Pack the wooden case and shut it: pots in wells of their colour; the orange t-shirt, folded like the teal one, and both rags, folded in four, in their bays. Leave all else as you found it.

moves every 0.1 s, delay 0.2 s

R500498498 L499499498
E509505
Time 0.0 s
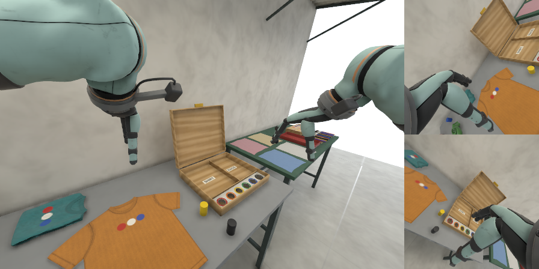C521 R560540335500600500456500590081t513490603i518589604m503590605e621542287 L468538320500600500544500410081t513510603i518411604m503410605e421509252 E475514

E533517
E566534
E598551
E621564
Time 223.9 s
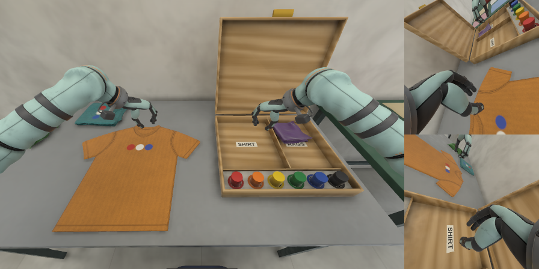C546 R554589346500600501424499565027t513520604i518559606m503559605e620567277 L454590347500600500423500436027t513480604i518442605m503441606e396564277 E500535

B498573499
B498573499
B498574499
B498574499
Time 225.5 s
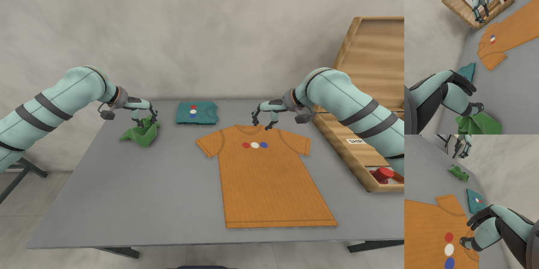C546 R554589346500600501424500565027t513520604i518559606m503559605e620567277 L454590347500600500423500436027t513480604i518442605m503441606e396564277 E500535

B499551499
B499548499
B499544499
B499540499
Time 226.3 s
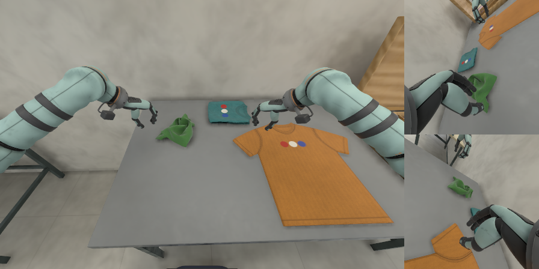C546 R554590345500600501424500565027t513520604i518559606m503559605e619567277 L454590347500600500423500436027t513480604i518442605m503441606e394564277 E500535

B499522500
B499517500
B500513500
B500509500
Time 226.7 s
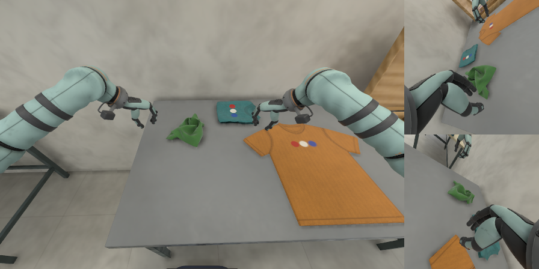C546 R554590345500600500424500565027t513520604i518559606m503559605e618567277 L454590347500600500423500436027t513480604i518442605m503441606e394564277 E500535

B500505499
hold
hold
hold
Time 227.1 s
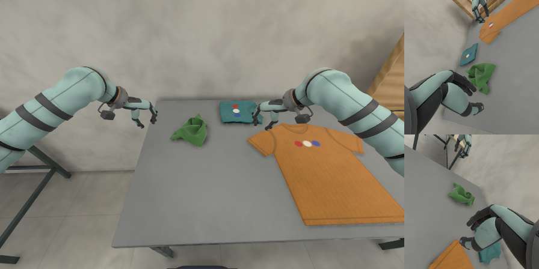C546 R554590346500600501424500565027t513520604i518559606m503559605e617567277 L454590347500600500423500436027t513480604i518442605m503441606e392564277 E500535

hold
hold
L501502501500498500500
L505506505500496500500
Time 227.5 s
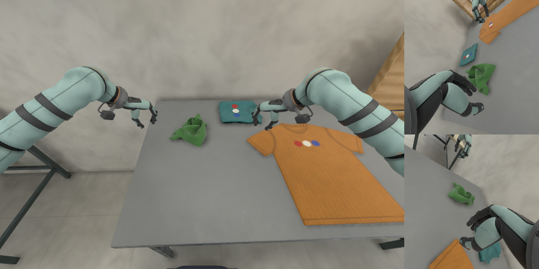C546 R554590346500600501424500565027t513520604i518559606m503559605e616567277 L454590347500600500423500436027t513480604i518442605m503441606e392564277 E500535

L509512509500492500500
L512518513500489500500
L513521515500488500500
L514521516501487500500
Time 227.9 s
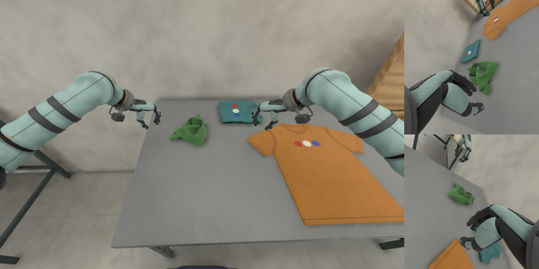C546 R554590346500600501424500565027t513520604i518559606m503559605e617567277 L457594350500600500429500430027t513480604i518442605m503441606e394565279 E500535

L514522516501487500500
L514521516501487500500
L514521515501487500500
L513519514501488500500
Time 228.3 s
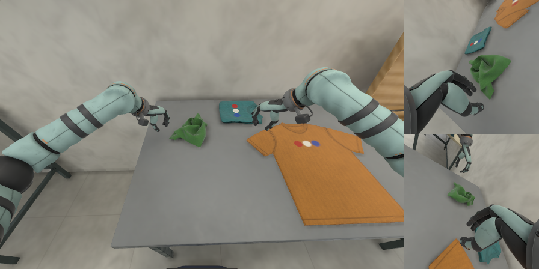C546 R554590345500600501424500565027t513520604i518559606m503559605e616567277 L462604357500600499442500419027t513480604i518442605m503441606e401570283 E500535

L510514510501491500500
L506508506501494500500
L503503502
L500499499500499500500
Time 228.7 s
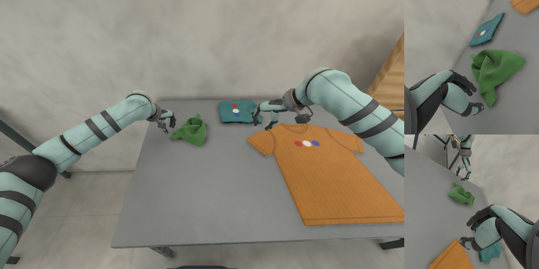C546 R554590345500600501424500565027t513520604i518559606m503559605e616567277 L467613364500600500458500409027t513480604i518442605m503441606e408575286 E500535

hold
hold
L500500499t500497500i500502500m500503499
L500502500500501500500m500502500
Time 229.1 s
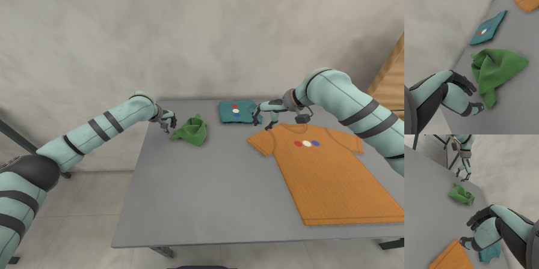C546 R554590345500600501424500565027t513520604i518559606m503559605e617567277 L468613364500600500459500409027t513480604i518442605m503441606e410575287 E500535

L499505500500502500500t500493499i500504499m500503499
L499507499501503500500t500499500i500501500m500501500
L500508499501504500500t500496499i500502499m500502499
L500508499500504500500t500502500i500499500m500500501
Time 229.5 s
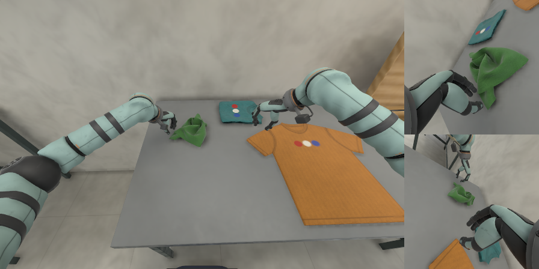C546 R554590345500600501424500565027t513520604i518559606m503559605e616567277 L468615365500600500458500409022t513477604i518444605m503443605e410576287 E500535

L499508499500503500500
L499508500500503499500t500502501i500499501
L499508500500503499500
L499508499500503500500m500500499
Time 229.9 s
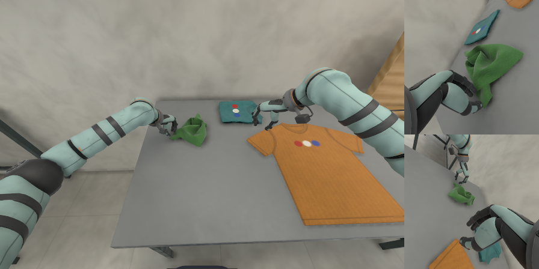C546 R554590345500600501424500565027t513520604i518559606m503559605e616567277 L468620365500600500452500412021t513477604i518444605m503444606e410578286 E500535

L500505499
L500502499501502500500
L500500499
L499499499500500500500
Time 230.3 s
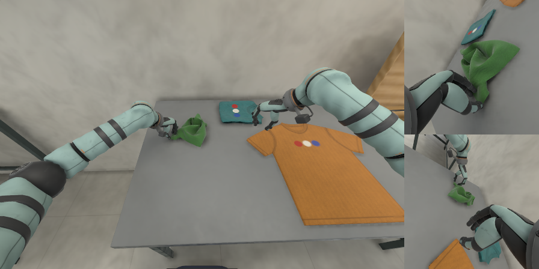C546 R554590345500600501424500565027t513520604i518559606m503559605e616567277 L468623365500600500449500414021t513477605i518444605m503444605e411580286 E500535

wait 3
L500499499
L500500499
hold
hold
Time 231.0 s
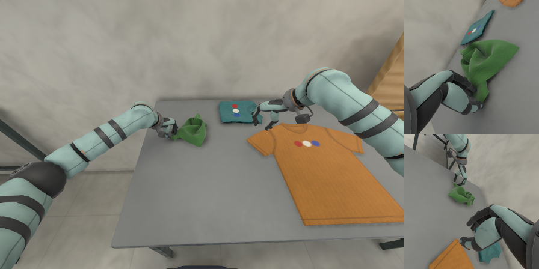C546 R554590345500600501424500565027t513520604i518559606m503559605e616567277 L467624365500600500448500414021t513477605i518444605m503444605e411580286 E500535

L500499498
hold
L500499499
hold
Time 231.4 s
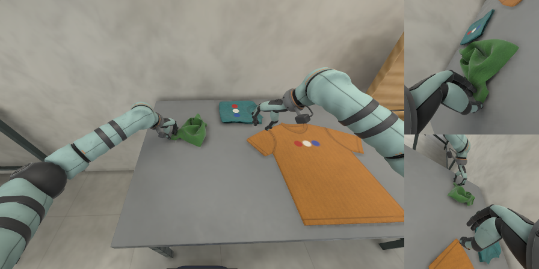C546 R554590345500600501424500565027t513520604i518559606m503559605e616567277 L468624365500600500448500414021t513477605i518444605m503444605e411580286 E500535

L499500499
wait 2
Lt500494500i500505500m500504500
L499500498502500499500
Lt500494500i500505500m500504500
L500500499501500499500t500494500i500505500m500504500
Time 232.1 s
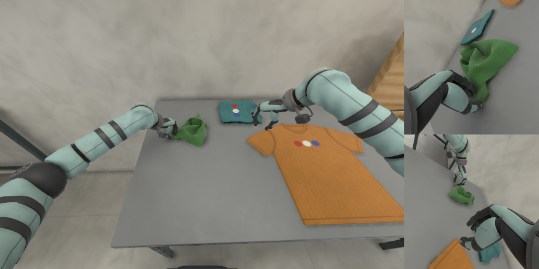C546 R554590346500600501424500565027t513520604i518559606m503559605e616567277 L467624365501600501448501414017t513475605i518446605m503445605e411581286 E500535

Lt500494500i500505500m500504501
L500500499t500494500i500505500m500504501
Lt500493499i500506500m500505500
Lt500493500i500506500m500506500
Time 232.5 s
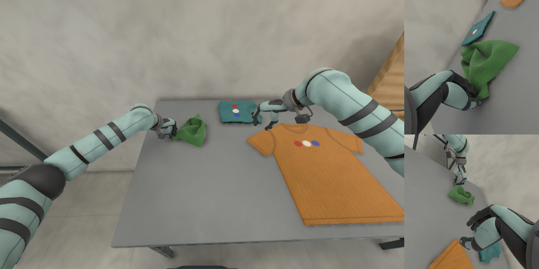C546 R554590346500600501424500565027t513520604i518559606m503559605e616567277 L468624365502600503448503414008t513471605i518451606m503449605e411581285 E500535

Lt500493499i500507499m500506499
Lt500493499i500508498m500506499
L499500499t500497499i500504499m500507499
L499499499m500507499
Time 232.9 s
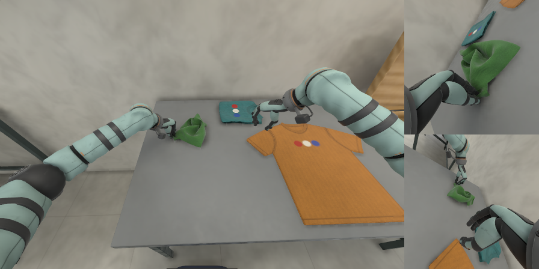C546 R554590346500600501424500565027t513520604i518559606m503559605e616567277 L468624365502600503448503414000t512467606i518455606m503455606e410581285 E500535

Lt501490498i499506498m501502499
Lt501485496i499509497m501501498
Lt502481494i498511496m501501498
Lt502481494i498512495m500503498
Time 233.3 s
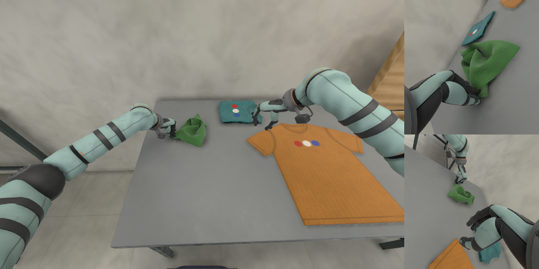C546 R554590346500600501424500565027t513520604i518559606m503559605e616567277 L468624365502600503448503414000t512467606i519456606m503460606e410581285 E500535

hold
hold
hold
L500496498
L500493498
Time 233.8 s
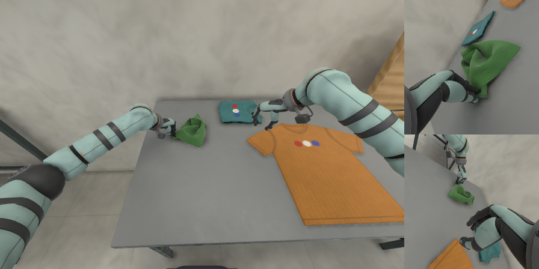C546 R554590346500600501424500565027t513520604i518559606m503559605e616567277 L467624365502600503448503414000t511464605i519454606m503460604e410581285 E500535

L500488497
L500484496
L500482495
L500481495
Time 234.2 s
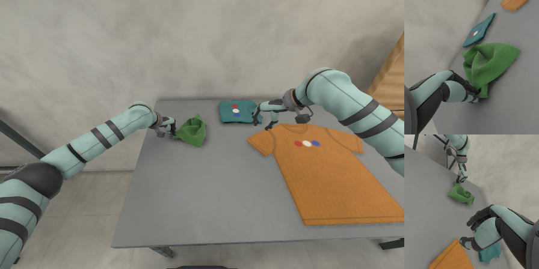C546 R554590345500600501424500565027t513520604i518559606m503559605e616567277 L468621364502600503448503414000t511463605i519454606m503460604e410580285 E500535

L499481495
L499481495
L500482495
L500483496
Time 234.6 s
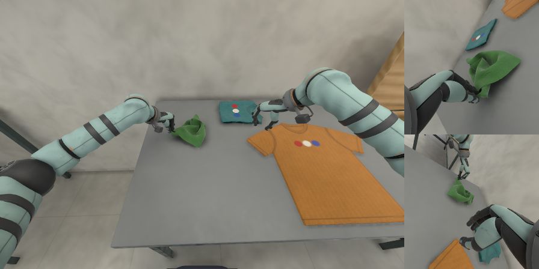C546 R554590345500600501424500565027t513520604i518559606m503559605e616567277 L468613362502600503448503414000t511463605i519454606m503460604e407577285 E500535

L500487497
L500491497
L500495498
hold
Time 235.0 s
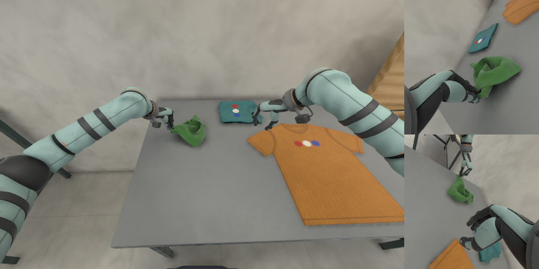C546 R554590345500600501424500565027t513520604i518559606m503559605e616567277 L468607361502600503448503414000t511463605i519454606m503460604e406573285 E500535

hold
hold
hold
L500491498500501500500
L501483497
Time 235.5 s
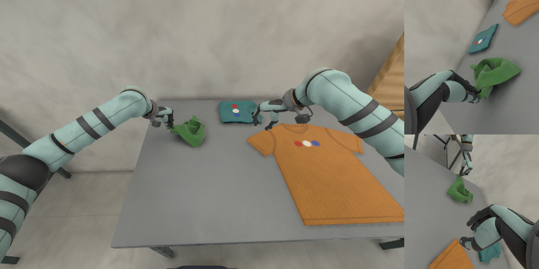C546 R554590345500600501424500565027t513520604i518559606m503559605e616567277 L468607361502600503448503414000t511463605i519454606m503460604e406573285 E500535

L502477497500502501500
L502473497499503501500
L502469496499504500500
L503465496499504500500
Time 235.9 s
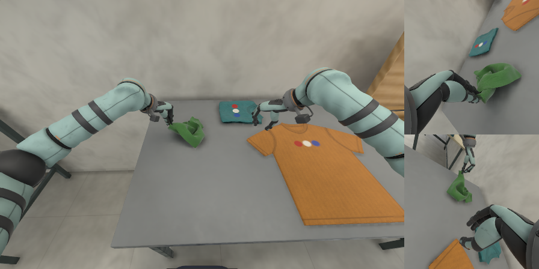C546 R554590345500600501424500565027t513520604i518559606m503559605e617567277 L468600361501600502446502416000t511463605i519454606m503460604e406570286 E500535

L503464496499504501500
L503464496499504501500
L503464495499504500500
L503464494500504500500
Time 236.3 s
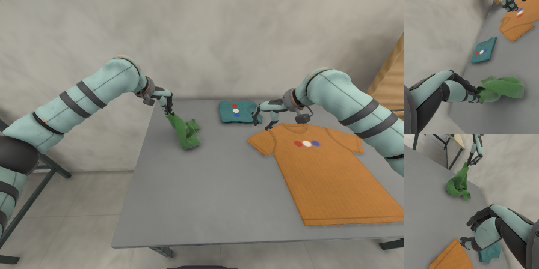C546 R554590345500600501424500565027t513520604i518559606m503559605e616567277 L470585359500600501441501419000t511463605i519454606m503460604e406562289 E500535

L503465493500505500500
L504465491499506500500
L504465490500507500500
L503466489500508500500
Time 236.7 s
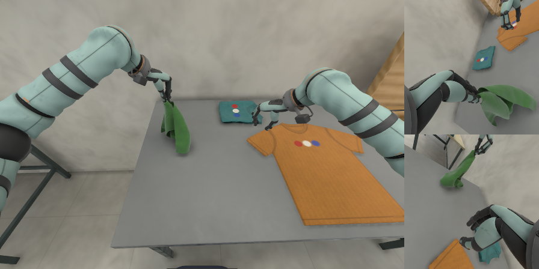C546 R554590345500600501424500565027t513520604i518559606m503559605e616567277 L471570357500600500435500424000t511463605i519454606m503460604e407553290 E500535

L503466488500508500500
L503466487500507500500
L503466487500507500500
L503466488500508500500
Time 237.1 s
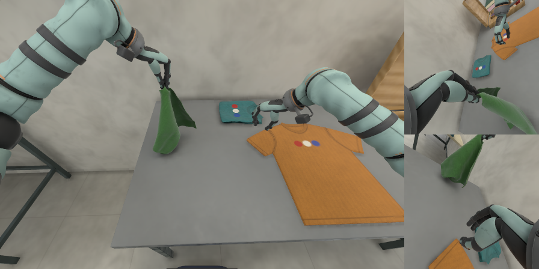C546 R554590345500600501424500565027t513520604i518559606m503559605e616567277 L473557353500600500428500431000t511463605i519454606m503460604e409545291 E500535

L504467488500508500500
L504467488500507500500
L503469488500507500500
L502472489500507500500
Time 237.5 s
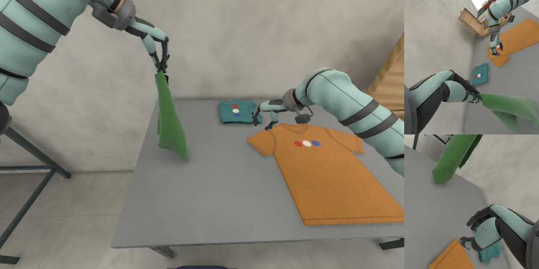C546 R554590345500600501424500565027t513520604i518559606m503559605e616567277 L475541347500600500419500441000t511463605i519454606m503459604e411537291 E500535

L502477491499505500500
L501483493500503500500
L500490496
hold
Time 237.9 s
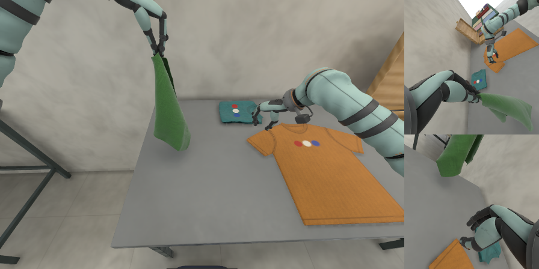C546 R554590345500600501424500565027t513520604i518559606m503559605e616567277 L476530344500600500414500448000t511463605i519454606m503459604e414529291 E500535

hold
hold
hold
hold
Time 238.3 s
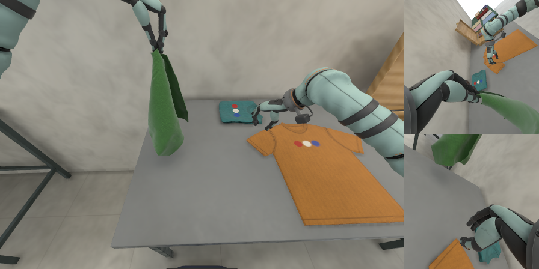C546 R554590345500600501424500565027t513520604i518559606m503559605e616567277 L476528343500600500414500449000t511463605i519454606m503459604e415528291 E500535

hold
L499499498
hold
hold
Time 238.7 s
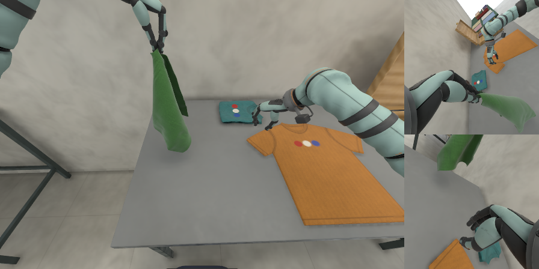C546 R554590345500600501424500565027t513520604i518559606m503559605e616567277 L476528343500600500414500449000t511463605i519454606m503459604e415528291 E500535

hold
hold
hold
hold
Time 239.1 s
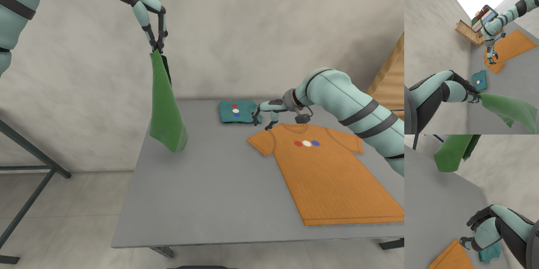C546 R554590345500600501424500565027t513520604i518559606m503559605e616567277 L476528343500600500414500449000t511463605i519454606m503459604e414528291 E500535

hold
hold
hold
hold
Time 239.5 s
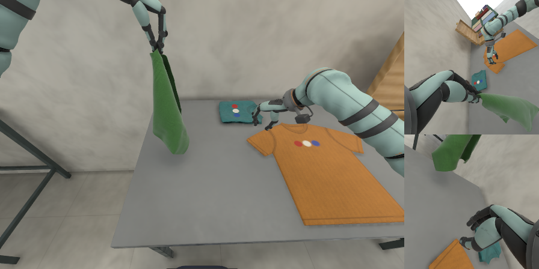C546 R554590345500600501424500565027t513520604i518559606m503559605e616567277 L476529343500600500414500449000t511463605i519454606m503459604e415528291 E500535

hold
hold
hold
hold
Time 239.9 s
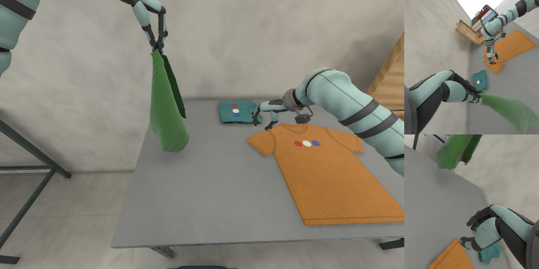C546 R554590345500600501424500565027t513520604i518559606m503559605e616567277 L476529343500600500414500449000t511463605i519454606m503459604e414528291 E500535

hold
hold
hold
hold
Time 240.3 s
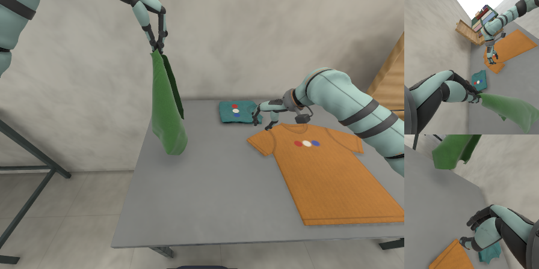C546 R554590345500600501424500565027t513520604i518559606m503559605e616567277 L476528343500600500414500449000t511463605i519454606m503459604e415528291 E500535

hold
hold
hold
hold
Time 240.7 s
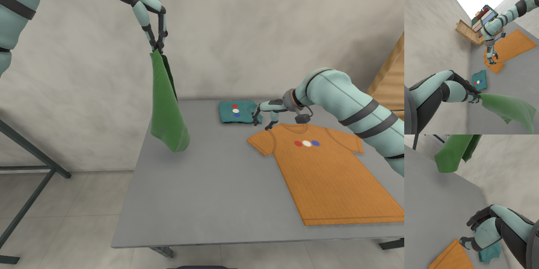C546 R554590345500600501424500565027t513520604i518559606m503559605e616567277 L476528343500600500414500449000t511463605i519454606m503459604e415528291 E500535

hold
hold
hold
hold
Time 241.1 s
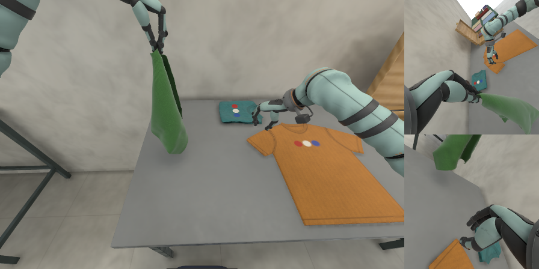C546 R554590345500600501424500565027t513520604i518559606m503559605e616567277 L476528343500600500414500449000t511463605i519454606m503459604e415528291 E500535

hold
hold
hold
hold
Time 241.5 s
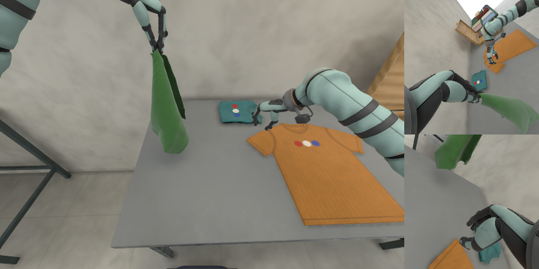C546 R554590345500600501424500565027t513520604i518559606m503559605e616567277 L476529343500600500414500449000t511463605i519454606m503459604e415528291 E500535

hold
hold
hold
hold
